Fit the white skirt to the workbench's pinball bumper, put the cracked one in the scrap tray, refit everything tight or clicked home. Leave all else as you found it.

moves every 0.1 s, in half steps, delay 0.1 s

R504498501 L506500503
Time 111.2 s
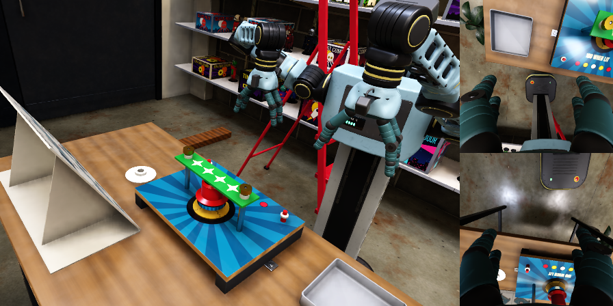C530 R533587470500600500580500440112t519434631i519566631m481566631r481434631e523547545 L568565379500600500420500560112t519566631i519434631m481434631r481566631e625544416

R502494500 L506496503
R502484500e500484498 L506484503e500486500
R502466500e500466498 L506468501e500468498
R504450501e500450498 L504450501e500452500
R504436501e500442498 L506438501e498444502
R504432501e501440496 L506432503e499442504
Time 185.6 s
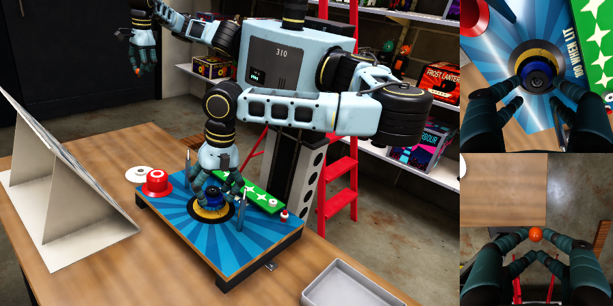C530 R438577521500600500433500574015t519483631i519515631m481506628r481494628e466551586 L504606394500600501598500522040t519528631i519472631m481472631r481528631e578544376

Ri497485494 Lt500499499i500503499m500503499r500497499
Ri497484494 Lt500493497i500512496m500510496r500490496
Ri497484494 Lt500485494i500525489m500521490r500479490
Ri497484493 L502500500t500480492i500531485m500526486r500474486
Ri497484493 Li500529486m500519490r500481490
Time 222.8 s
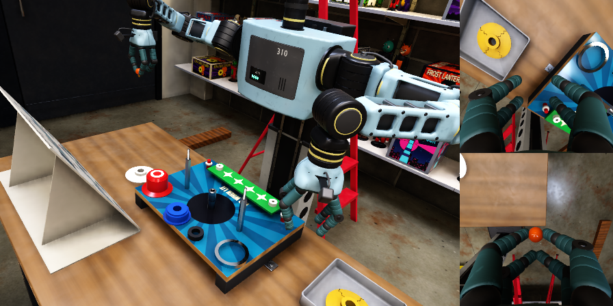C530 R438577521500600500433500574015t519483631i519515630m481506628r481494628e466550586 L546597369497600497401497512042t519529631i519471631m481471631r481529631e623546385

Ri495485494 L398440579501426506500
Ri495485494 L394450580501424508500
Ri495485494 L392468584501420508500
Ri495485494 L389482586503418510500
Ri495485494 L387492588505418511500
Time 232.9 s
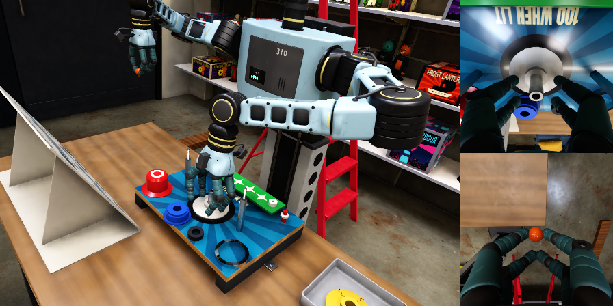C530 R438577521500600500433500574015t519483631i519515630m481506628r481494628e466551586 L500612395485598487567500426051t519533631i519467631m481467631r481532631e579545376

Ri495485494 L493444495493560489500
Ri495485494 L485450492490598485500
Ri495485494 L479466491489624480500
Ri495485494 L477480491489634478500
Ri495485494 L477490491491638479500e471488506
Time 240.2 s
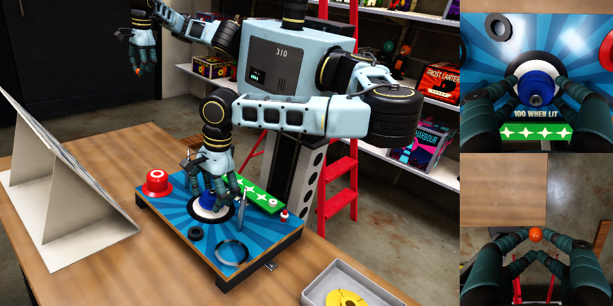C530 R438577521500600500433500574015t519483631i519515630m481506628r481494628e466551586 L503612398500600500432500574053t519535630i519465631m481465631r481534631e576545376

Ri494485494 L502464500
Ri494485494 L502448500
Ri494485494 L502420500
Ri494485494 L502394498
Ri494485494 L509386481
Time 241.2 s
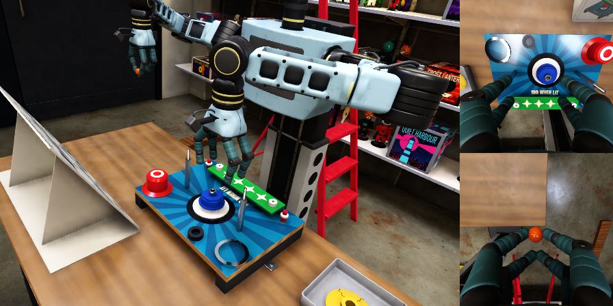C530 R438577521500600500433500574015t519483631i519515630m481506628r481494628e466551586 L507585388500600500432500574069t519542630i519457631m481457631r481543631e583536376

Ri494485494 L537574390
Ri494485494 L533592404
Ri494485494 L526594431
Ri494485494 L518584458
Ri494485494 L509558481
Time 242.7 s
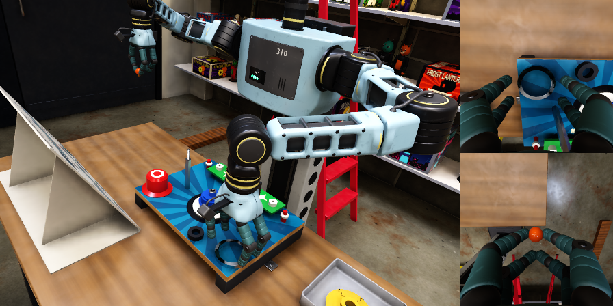C530 R438577521500600500433500574015t519483631i519515630m481506628r481494628e466551586 L515612363500600500432500574069t519542630i519457631m481457631r481542631e590546376

Ri494485494 L502528500t500497500i500503500m500503500r500497500
Ri494485494 Lt500494500i500505500m500506500r500494500
Ri494485494 L502502500i500505500
Rt501510497i494485494 Lt500494500i500505500m500506500r500494500
Ri494485494 Lt500495500i500505500m500505500r500494500
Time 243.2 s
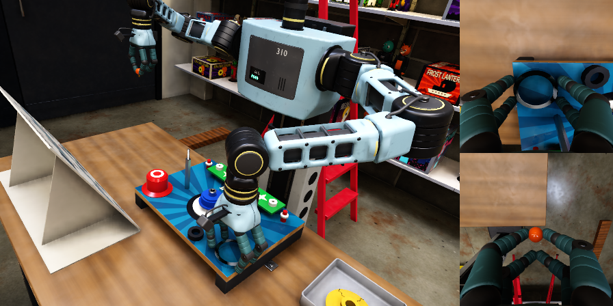C530 R438577521500600500433500574015t519483631i519515630m481506628r481494628e466551586 L515616363500600500432500574060t519538630i519461631m481462631r481539631e589548375

Ri494485494 Lt500495500i500505500m500505500
Ri494485494 Lt500500501i500505500m500500501r500495500
Ri494485494 Li500499500r500495500
Ri494485494 Li500499500r500499500
Ri494485494 Lt500495500i500508500m500509499r500494500
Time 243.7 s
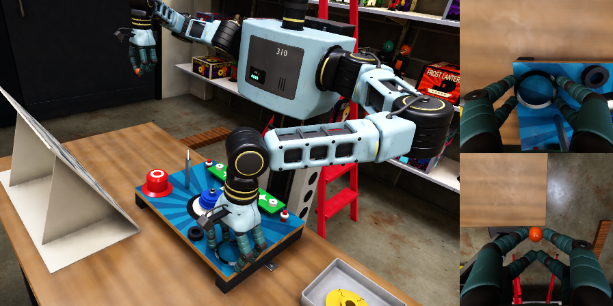C530 R438577521500600500433500574016t520483631i519515630m481506628r481494628e466551586 L515616363500600500432500574057t519536631i519463631m481463632r481535631e589548376

Ri494485494 Lt500489498i500517497m500518497r500485498
Ri495485494 L502490500t500484497i500525495m500524494r500477495
Ri495485494 L502472500i500522495m500522495r500477495
Ri495485494 L502438500r500477495
Rt499510496i495485494 L502404500e504466501
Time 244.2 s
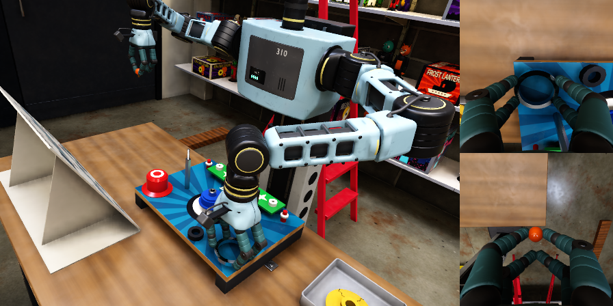C530 R438577521500600500433500574016t520483631i519515630m481506628r481494628e466551586 L515614363500600500432500574052t519534631i519466631m481466631r481534631e589547376

Ri495485494 L501380508e502454502
Ri495485494 L498372518
Ri495485494 L490386543
Ri495485494 L478404572
Ri495485494 L468436601
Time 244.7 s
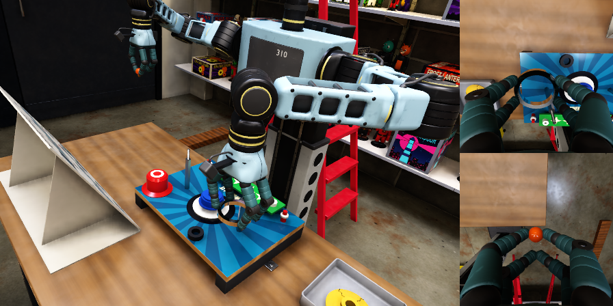C530 R438577521500600500433500574015t519483631i519515630m481506628r481494628e466551586 L514590366499600499432500574052t519534631i519466631m481466631r481534631e590539376

Ri495485494 L464464618
Ri495485494 L465504624
Ri495485494 L466540618
Ri495485494 L472572599
Ri495485494 L480590576
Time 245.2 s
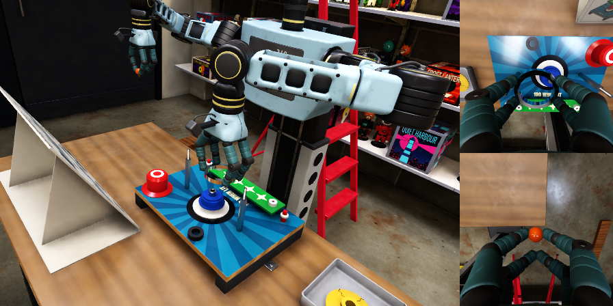C530 R438577521500600500433500574015t519483631i519515630m481506628r481494628e466551586 L506588390500600499432501574052t519534631i519466631m481466631r481534631e582536377

Ri495485494 L490590547
Ri495485494 L496580526
Ri495485494 L501554510
Ri495485494 L503528505
Ri495485494
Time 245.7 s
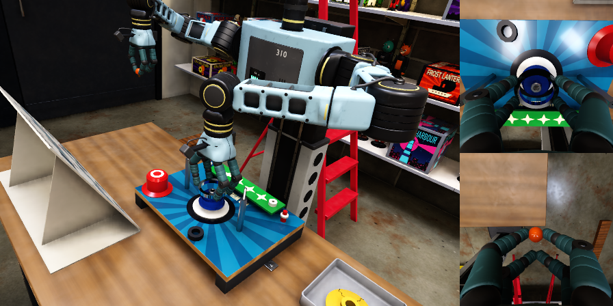C530 R438577521500600500433500574015t519483631i519515630m481506628r481494628e466551586 L503604398501600500432501574052t519534631i519466631m481466631r481534631e576542377

Ri495485494
Ri495485494 L502500500
Ri495485494
Ri495485494 L502504498e500494500
Rt500510497i495485494 L502512498
Ri495485494 L502518498
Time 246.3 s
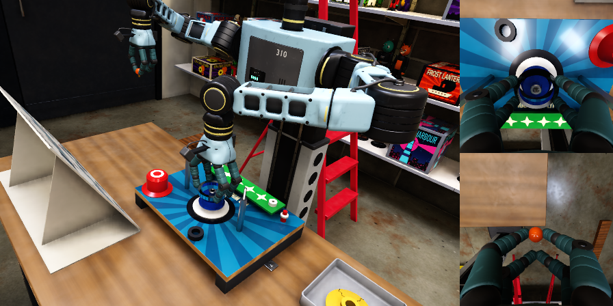C530 R438577521500600500433500574015t519483631i519515630m481506628r481494628e466551586 L503605398500600500432500574052t519534631i519466631m481466631r481534631e576543376

Ri495485494 L502522500
Ri495485494 L502522500
Ri495485494 L502524500
Ri495485494 L502520500
Ri495485494 L502516500t499487498i501520496m501519496r501480496
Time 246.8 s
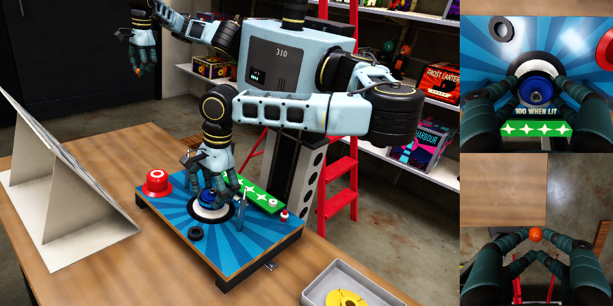C530 R438577521500600500433500574016t519483631i519515630m481506628r481494628e466551586 L503610398500600500432500574052t519534631i519466631m481466631r481534631e576544376

Ri495485494 Lt500494500i500509499m500509499r500491499
Ri495485494 Lt500501500i500499500m500499500r500501500
Ri496485494 Lt500503500i500497500m500498500r500503500
Ri496485494 L504502501t500504500i500496500m500496500r500504500
Ri496485494 Lt500508500i500492500m500492500r500508500
Ri496485494 Lm500491500
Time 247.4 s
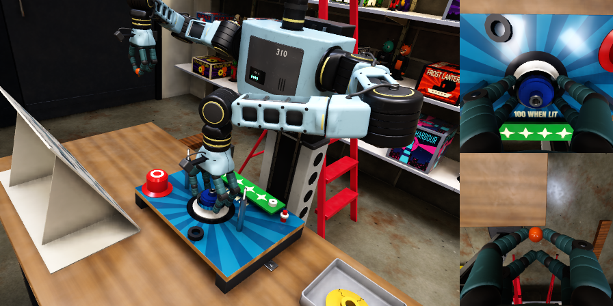C530 R438577521500600500433500574016t519483631i519515630m481506628r481494628e466551586 L503612398500600500432500574058t519537631i519463631m481464631r481537631e576545376

Ri496485494 Lt499504500i500495500m500495500r500505500
Ri496485494 L502498500i500499500
Ri496485494 L502492500
Ri496485494 L502482500
Ri496485494 L502468500
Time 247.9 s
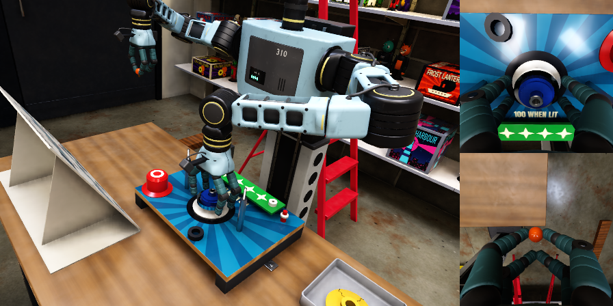C530 R438577521500600500433500574016t519483631i519515630m481506628r481494628e466551586 L503612398500600500432500574070t518543631i519457631m481457631r481543631e576545376

Ri496485494 L502454500
Ri496485494 L501438490
Ri496485494 L499424476t500497500i500502500m500502500r500497500
Ri496485494 L493434449t500487500i500512500m500512500r500488500
Ri496485494 L488456426r500488500
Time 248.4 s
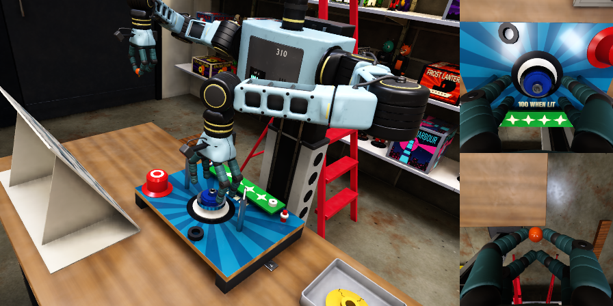C530 R438577521500600500433500574016t519483631i519515630m481506628r481494628e466551586 L503601397500600500432500574070t518543631i519457631m481457631r481543631e577541376

Ri496485494 L486498411t500490500i500511500m500512500r500489500
Ri496485494 L488532412t500497499i500505499m500505499
Ri496485494 L491554430t500499500i500501500m500501500r500499500
Ri496485494 L496558453t500496500i500506499m500506499r500495499
Ri496485494 L499544478t500500501i500501500m500501500r500499500
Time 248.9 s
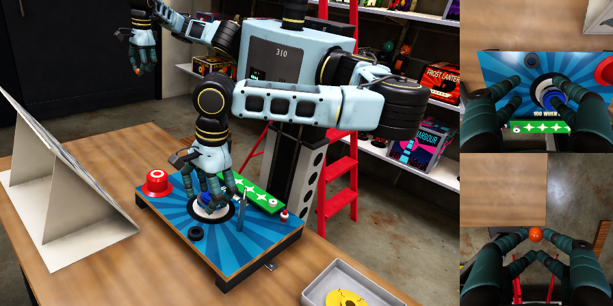C530 R438577521500600500433500574016t519483631i519515630m481506628r481494628e466551586 L500601380501600501432500574045t518530630i519469631m481469631r481530631e576542376

Ri496485494 L501526492t500496500i500507499m500507499r500493499
Ri496485494 Lt500501500i500499500m500499500r500501500
Ri496485494
Ri496485494
Ri496485494
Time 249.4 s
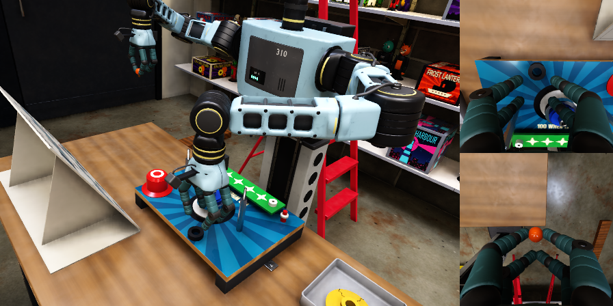C530 R438577521500600500433500574016t519483631i519515630m481506628r481494628e466551586 L500607377500600500432500574040t518528631i519472631m481472631r481528631e576544376

Ri496485494 L504512501
Ri496485494 L504530503
Ri496485494 L504546503e494512501
Ri496485494 L502552502
Ri496485494 L502542502
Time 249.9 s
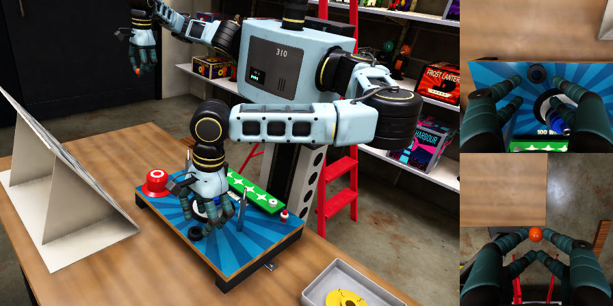C530 R438577521500600500433500574016t519483631i519515630m481506628r481494628e466551586 L500612377500600500432500574042t518529631i519471631m481471631r481529631e576546376

Ri496485494 L502528502t500498500i500502500m500502500r500498500
Ri496485494 Lt500488500i500511500m500511500r500489500
Ri496485494
Ri496485494 Lt500491500
Ri496485494 Lt500493497i500513496m500512496r500489496
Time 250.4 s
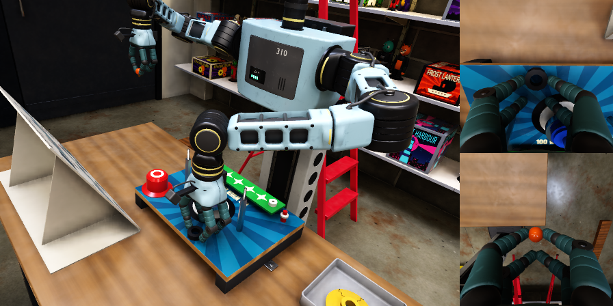C530 R438577521500600500433500574016t519483631i519515630m481506628r481494628e466551586 L499616378500600500432500574030t518522631i519477631m481480631r481520631e575547377

Ri496485494 Lt500485493i500526489m500521490r500479490
Ri496485494 Lt500480491i500533484m500527486r500474486
Ri496485494 Li500531485m500519490r500481490
Ri496485494 Lt500478491i500533484m500515492r500485492
Ri496485494
Ri496485494
Ri496485494 L502496500502494500500
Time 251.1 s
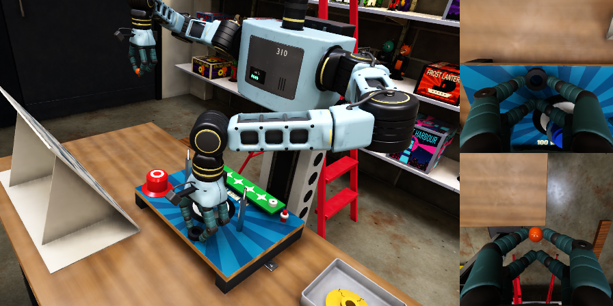C530 R438577521500600500433500574016t519483631i519515630m481506628r481494628e466551586 L500616377500600499432500574027t518521630i519479630m481495625r481506625e575547377

Ri496485494 L502486502502484500500
Ri496485494 L503476508502456500500
Ri496485494 L504466517500424500500
Ri496485494 L505462521500396500500
Ri496485494 L503460523500380500500
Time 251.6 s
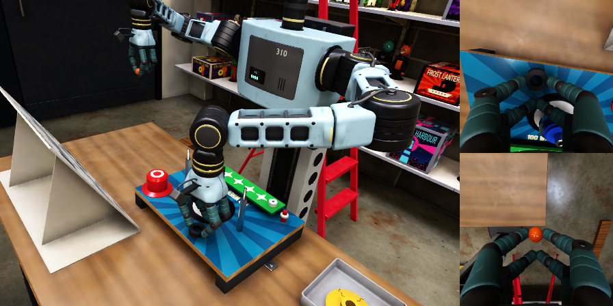C530 R438577521500600500433500574016t519483631i519515630m481506628r481494628e466551586 L500613379500600500418500557026t518521630i519479630m481495625r481506625e576546376

Ri496485494 L503462525500372500500e502482500
Ri496485494 L503464525500368500500e496478501
Ri496485494 L503468525500368500500
Ri496485494 L503472525500368500500
Ri496485494 L503476525500368500500
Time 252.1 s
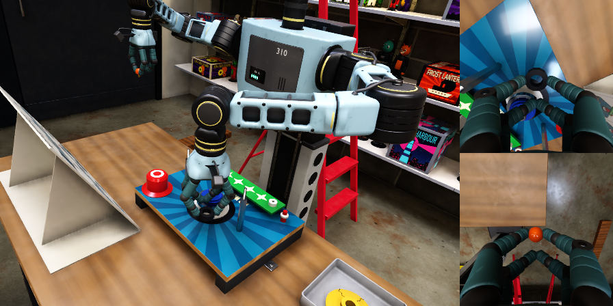C530 R438577521500600500433500574016t519483631i519515630m481506628r481494628e466551586 L500605384500600500405500469026t518521630i519479630m481495625r481506625e576542377

Ri496485494 L505480525500368500500
Ri496485494 L505482525502368500500
Ri496485494 L503482525502368500500
Ri497485494 L503482523502368500500e492486503
Ri497485494 L503484525500368500500
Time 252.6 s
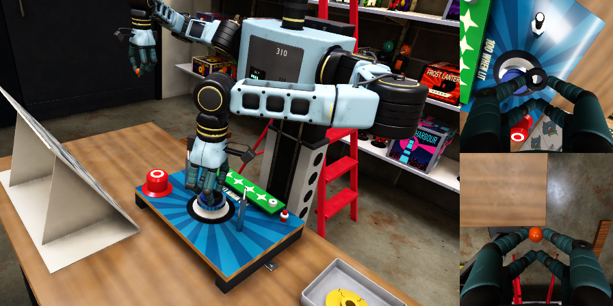C530 R438577521500600500433500574016t519483631i519515630m481506628r481494628e466551586 L500601389500600500473500404026t518521630i519479630m481495625r481506625e576541377

Rt500510496i497485494 L503484523500370500500
Ri497485494 L503486523500376500500
Ri497485494 L504498519502398500500
Ri497485494 L504516515502428500500
Ri497485494 L503522508502458500500
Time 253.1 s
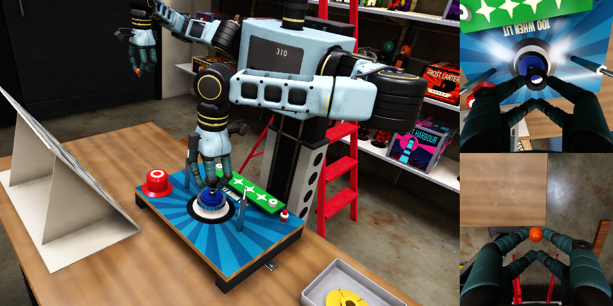C530 R438577521500600500433500574015t519483631i519515630m481506628r481494628e466551586 L500598394500600499561500421026t518521630i519479630m481495625r481506625e575538377

Ri497485494 L504516503
Ri497485494 Lt500478492i500534483
Ri497485494
Ri497485494
Ri497485494
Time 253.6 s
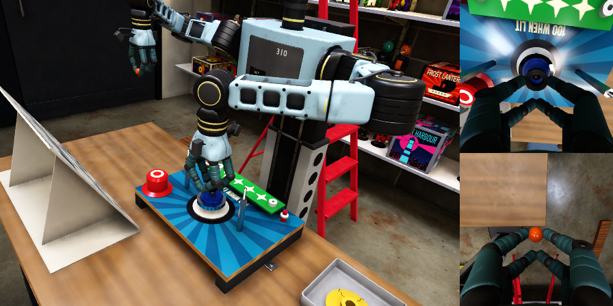C530 R438577521500600500433500574015t519483631i519515630m481506628r481494628e466551586 L500601395500600500574500433026t518521630i519479630m481495625r481506625e575540377

Ri497485494 L502504500500504500500
Ri497485494 L500512502500508500500
Ri497485494 L500518502
Ri497485494 L500518500
Ri497485494 L502516500
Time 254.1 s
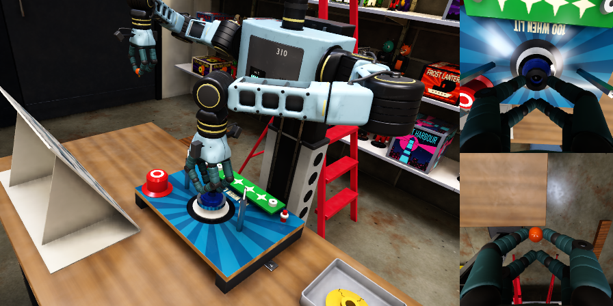C530 R438577521500600500433500574015t519483631i519515630m481506628r481494628e466551586 L500603395500600500572500431026t518521630i519479630m481495625r481506625e574540377

Ri497485494 L502514500
Ri497485494 L504510501
Ri497485494 L502506500
Ri497485494
Ri497485494
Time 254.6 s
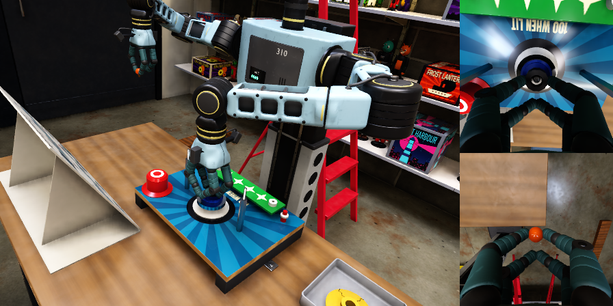C530 R438577521500600500433500574015t519483631i519515630m481506628r481494628e466551586 L500605395500600500572500430026t518521630i519479630m481495625r481506625e574541377

Ri497485494
Ri497485494 L502502500500502500500
R510500487i497485494 L499502506500534500500
R522502471i497485494 L496500512500580500500e490496503
R540502443i497485494 L493500519498618500500e483498504
R555504419i497485494 L495500522500638502500e485494504
